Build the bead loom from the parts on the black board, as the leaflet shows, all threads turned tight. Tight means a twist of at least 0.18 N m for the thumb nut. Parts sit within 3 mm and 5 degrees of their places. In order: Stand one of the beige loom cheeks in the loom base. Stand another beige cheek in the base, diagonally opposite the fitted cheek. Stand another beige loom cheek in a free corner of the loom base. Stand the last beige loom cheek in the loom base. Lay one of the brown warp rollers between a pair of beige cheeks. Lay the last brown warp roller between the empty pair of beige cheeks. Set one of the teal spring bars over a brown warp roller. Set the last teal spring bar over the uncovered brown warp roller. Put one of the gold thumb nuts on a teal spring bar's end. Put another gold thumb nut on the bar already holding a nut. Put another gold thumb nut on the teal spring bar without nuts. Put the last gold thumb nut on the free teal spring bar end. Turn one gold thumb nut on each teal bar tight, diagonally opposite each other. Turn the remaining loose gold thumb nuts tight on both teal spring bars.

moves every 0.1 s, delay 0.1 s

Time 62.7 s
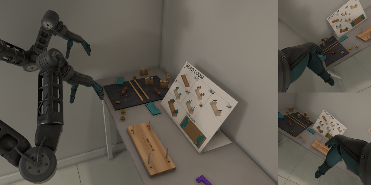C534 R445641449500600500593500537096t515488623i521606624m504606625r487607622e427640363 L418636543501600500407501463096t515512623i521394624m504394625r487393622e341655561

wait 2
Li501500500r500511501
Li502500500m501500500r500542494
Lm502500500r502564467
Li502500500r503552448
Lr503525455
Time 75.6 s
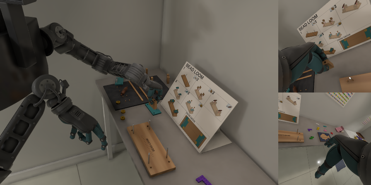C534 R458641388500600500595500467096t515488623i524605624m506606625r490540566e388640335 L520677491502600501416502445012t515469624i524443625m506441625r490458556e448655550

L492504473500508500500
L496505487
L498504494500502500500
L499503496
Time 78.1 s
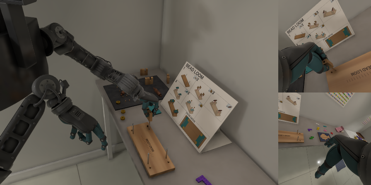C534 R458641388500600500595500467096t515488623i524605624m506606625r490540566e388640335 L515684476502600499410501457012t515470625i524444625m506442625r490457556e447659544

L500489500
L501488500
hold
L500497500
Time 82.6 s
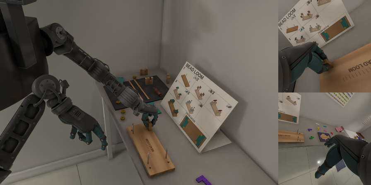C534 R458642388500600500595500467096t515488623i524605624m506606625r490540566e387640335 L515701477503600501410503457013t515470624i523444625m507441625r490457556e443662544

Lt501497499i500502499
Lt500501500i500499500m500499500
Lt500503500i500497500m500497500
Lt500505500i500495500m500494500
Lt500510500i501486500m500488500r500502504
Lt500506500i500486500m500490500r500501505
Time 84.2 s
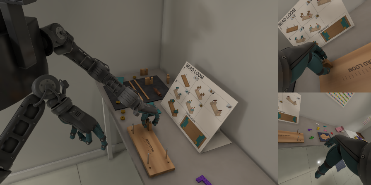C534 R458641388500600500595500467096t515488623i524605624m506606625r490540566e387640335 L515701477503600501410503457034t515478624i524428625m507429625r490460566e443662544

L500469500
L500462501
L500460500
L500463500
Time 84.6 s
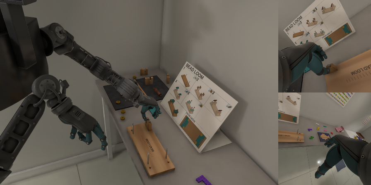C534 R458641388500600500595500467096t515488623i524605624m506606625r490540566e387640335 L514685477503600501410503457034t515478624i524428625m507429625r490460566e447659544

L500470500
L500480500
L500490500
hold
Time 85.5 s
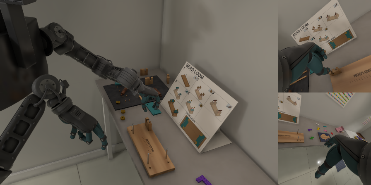C534 R458641389500600500595500469096t515488623i524605624m506606625r490540566e388640334 L513675479503600501411503455034t515478624i524428625m507429625r490460566e446657544

B474478550
L498501500 B472477553
B475482546
B483490529
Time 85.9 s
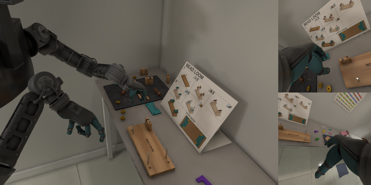C534 R454642397499600500598501482096t515488623i524605624m506606625r490540566e392640333 L497676493503600501417503444034t515478624i524428625m507429625r490460566e427657548

hold
hold
hold
hold
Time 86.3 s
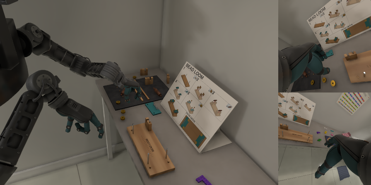C534 R454641399500600500599500485096t515488623i524605624m506606625r490540566e393640333 L493676496503600501419503441034t515478624i524428625m507429625r490460566e417657549

hold
hold
hold
L503502512500496500500t500502500i500498500m500498500
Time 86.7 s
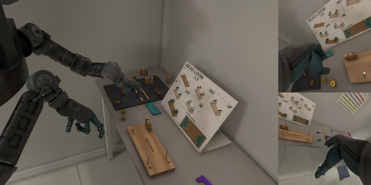C534 R453641399500600500599500485096t515488623i524605624m506606625r490540566e393640333 L493676496503600502419503441034t515478624i524428625m507429625r490460566e418657549

L506504526500492500500
L509507540500488500500
L511508548500486500500
L512508551500484500500
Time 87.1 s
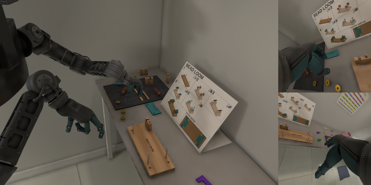C534 R453641399500600500599500485096t515488623i524605624m506606625r490540566e393640333 L496678508502600502427503431038t515479624i524427625m507427625r490460566e415657553

L513508552500484501500e495493514
L513508551500484500500e496493513
L513508552500484500500e497493511
L512509552500484500500e498495508
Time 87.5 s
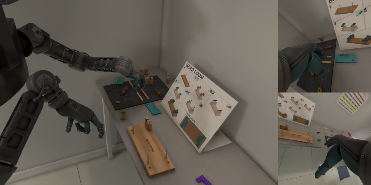C534 R453641399500600500599500485096t515488623i524605624m506606625r490540566e393640333 L501681530501600501445502416038t515479624i524426625m507427625r490460566e413654558

L512508552500484500500e500494507
L513508551500484500500
L513508552500484500500
L512508551500484500500
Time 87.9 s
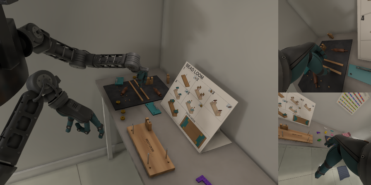C534 R453641399500600500599500485096t515488623i524605624m506606625r490540566e393640333 L506685552500600501466501406038t515479624i524426625m507427625r490460566e413652561

L512508551500484500500
L513508551500484500500
L513508552500484499500
L512508551501485499500
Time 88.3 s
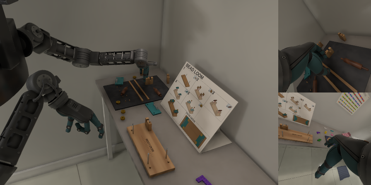C534 R453641399500600500599500485096t515488623i524605624m506606625r490540566e393640333 L512689576500600500492500400038t515479624i524426625m507427625r490460566e418648560

L511507547501486500500
L509505534500489500500
L506503521500493499500
L503502511
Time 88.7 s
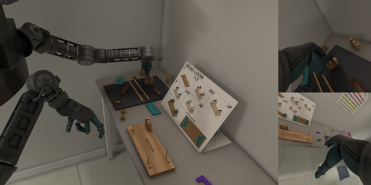C534 R453641399500600500599500485096t515488623i524605624m506606625r490540566e393640333 L515691591500600499508499400038t515479624i524426625m507427625r490460566e425643557

L501501506501498500500
L501500503
hold
hold
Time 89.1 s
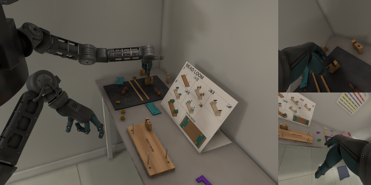C534 R453641399500600500599500485096t515488623i524605624m506606625r490540566e393640333 L516691593500600500510500400038t515479624i524426625m507427625r490460566e427642557

hold
L499506499500494500500
L499512498500489500500
L500518497500490500500
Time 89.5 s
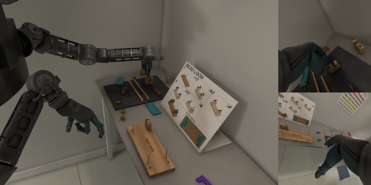C534 R453641399500600500599500485096t515488623i524605624m506606625r490540566e393640333 L515693593500600500515500401038t515479624i524426625m507427625r490460566e427642556

L500519499500494500500
L499518500500497500500
L499515500
L500510500
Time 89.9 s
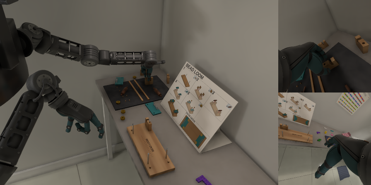C534 R453641399500600500599500485096t515488623i524605624m506606625r490540566e393640333 L515701592500600500523500403038t515479624i524426625m507427625r490460566e431642550

hold
hold
hold
Lt500495500i500505500m500504500
hold
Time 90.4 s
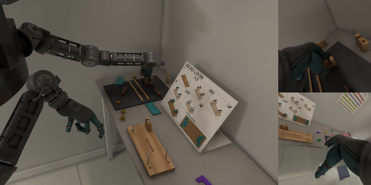C534 R453641399500600500599500485096t515488623i524605624m506606625r490540566e393640333 L515702592500600500523500403038t515479624i524426625m507427625r490460566e432642550

Lt500495500m500504500
Lt500496500i500505500m500504500
Lt500496500i500505500m500504500
Li500505500m500504500
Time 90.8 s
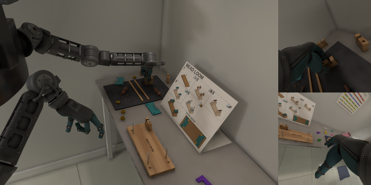C534 R453641399500600500599500485096t515488623i524605624m506606625r490540566e393640333 L515702592500600500523500403026t515473624i524433625m507432625r490460566e432642550

Lt500496500i500505500m500504500
Lt500496500i500505500m500504500
Lt500496500i500505500m500505500
Lt500496500i500505500m500505500
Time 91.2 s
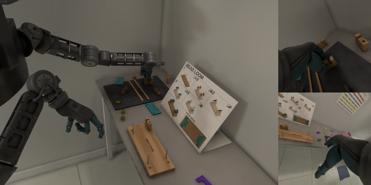C534 R453641399500600500599500485096t515488623i524605624m506606625r490540566e393640333 L515702592500600500523500403016t515469624i524439625m507437625r490460566e432642550

Lt500501500i500501500m500505500
Lt500498500i500501500m499500500
Lt500493498i499503499m499501499r500499499
Lt501488496i499505498m499502498r500500497
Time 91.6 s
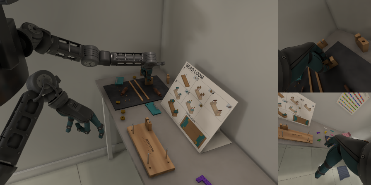C534 R453641399500600500599500485096t515488623i524605624m506606625r490540566e393640333 L515702592500600500523500403014t515469625i524441626m506440625r490460566e432642550

Lm500504498
Lt501490497i499506498m500505498r500500497
Lr500500497
Lr500500497
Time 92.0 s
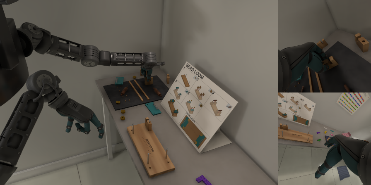C534 R453641399500600500599500485096t515488623i524605624m506606625r490540566e393640333 L515702592500600500523500403012t515467624i524441625m506440625r490460562e432642550

Lr500500497
hold
Lr500499497
Le500503496
hold
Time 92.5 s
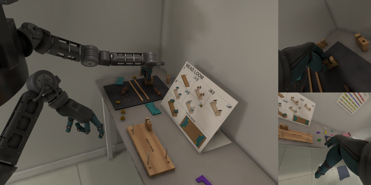C534 R453641399500600500599500485096t515488623i524605624m506606625r490540566e393640333 L515702592500600500523500403012t515467624i524441625m506440625r490460559e432642550

Lr500499498e501505492
hold
hold
L500500500r500499499
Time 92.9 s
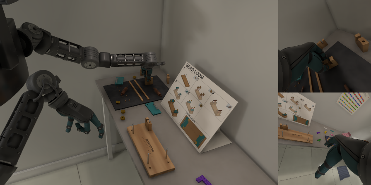C534 R453641399500600500599500485096t515488623i524605624m506606625r490540566e393640333 L515702592500600499523499403012t515467624i524441625m506440625r490458556e432643548

hold
hold
hold
Le501502496
hold
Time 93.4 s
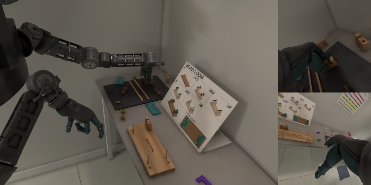C534 R453641399500600500599500485096t515488623i524605624m506606625r490540566e393640333 L515702592500600500523500403012t515467624i524441625m506440625r490457555e432643548

hold
hold
hold
hold
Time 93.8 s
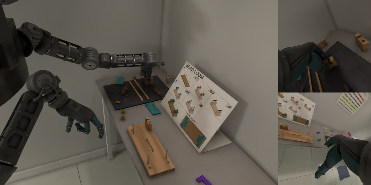C534 R453641399500600500599500485096t515488623i524605624m506606625r490540566e393640333 L515702592500600500523500403012t515467624i524441625m506440625r490457555e432644547

hold
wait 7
L500487498500501500500
L499475494500503500500
L495472482500510500500
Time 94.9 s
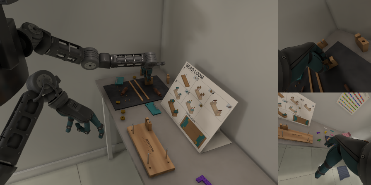C534 R453641399500600500599500485096t515488623i524605624m506606625r490540566e393640333 L515699592500600500522500402012t515467624i524441625m506440625r490457555e430645548

L491478469500517500500
L487484458500523500500
L485486452500527501500
L485486449499529501500
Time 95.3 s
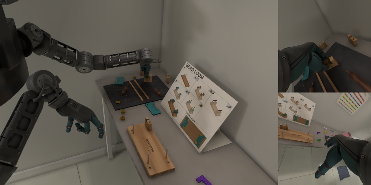C534 R453641399500600500599500485096t515488623i524605624m506606625r490540566e393640333 L512691581501600500501500400012t515467624i524441625m506440625r490457555e421653551

L485486448499530500500
L485486448499530500500
L485487448499530501500
L486487448499530501500
